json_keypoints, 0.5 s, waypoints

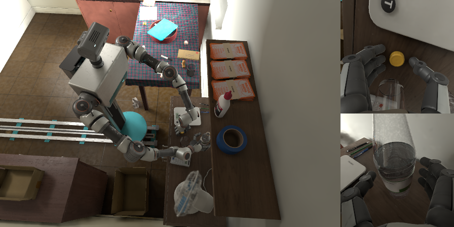R 799 -68 91, 50 78 -37, 84 -54 0, 87, tips 0 -53 145, 23 52 147, 0 52 147, -23 52 147. L 619 -35 18, 0 0 -100, 84 54 0, 47, tips 0 33 144, 23 -32 146, 0 -32 146, -23 -32 146. Base. Camera 672 -538 1370, -13 42 -90, 95 33 1
{"right": {"points": [738.8, -161.4, 135.6, 753.8, -38.7, 90.9, 844.1, -96.9, 90.4], "thumb": [0.0, -53.3, 145.2], "index": [23.0, 51.8, 146.9], "middle": [0.0, 51.8, 146.9], "ring": [-23.0, 51.8, 146.9]}, "left": {"points": [619.7, -34.3, 137.5, 647.8, -16.5, 17.4, 591.2, -53.1, 17.6], "thumb": [0.0, 33.4, 144.5], "index": [23.0, -31.8, 146.4], "middle": [0.0, -31.8, 146.5], "ring": [-23.0, -31.8, 146.5]}, "base": [0.0, 0.0, 0.000]}

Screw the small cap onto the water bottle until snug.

{"right": {"points": [739.0, -161.9, 135.3, 758.2, -41.9, 90.6, 840.1, -94.8, 90.1], "thumb": [0.0, -47.4, 145.2], "index": [23.0, 47.8, 146.9], "middle": [0.0, 47.8, 146.9], "ring": [-23.0, 47.9, 146.9]}, "left": {"points": [619.5, -34.4, 134.7, 638.9, -22.3, 14.6, 600.0, -47.4, 14.7], "thumb": [0.0, 22.2, 144.5], "index": [23.0, -20.6, 146.2], "middle": [0.0, -20.0, 146.3], "ring": [-23.0, -20.0, 146.4]}, "base": [0.1, 0.0, 0.000]}
